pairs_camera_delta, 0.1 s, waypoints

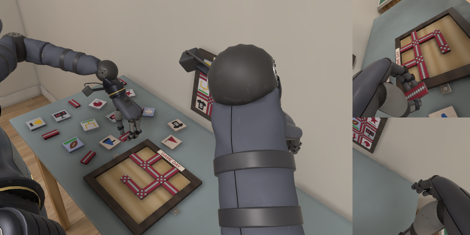R 129 67 481, -7 78 62, 78 -35 52, 96, tips 15 -12 123, 21 106 124, 4 106 125, -13 107 122, -28 104 102. L -171 58 959, -12 82 55, -83 -39 39, 21, tips 15 -28 125, 24 -64 125, 7 -64 125, -10 -41 59, -21 -41 54. Camera 721, 7 -78 -62

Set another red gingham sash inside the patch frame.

R: position x=+0 y=+0 z=+0 thumb thumb_x=+0 thumb_y=+0 thumb_z=+0 | L: position x=+29 y=+72 z=-71 rotation rx=-1.5 ry=+4.3 rz=+4.0 grip=-14 thumb thumb_x=+0 thumb_y=-6 thumb_z=-1 index index_x=-1 index_y=+3 index_z=+0 middle middle_x=+0 middle_y=+2 middle_z=-1 ring ring_x=+0 ring_y=+0 ring_z=+0 little little_x=+0 little_y=+0 little_z=+0
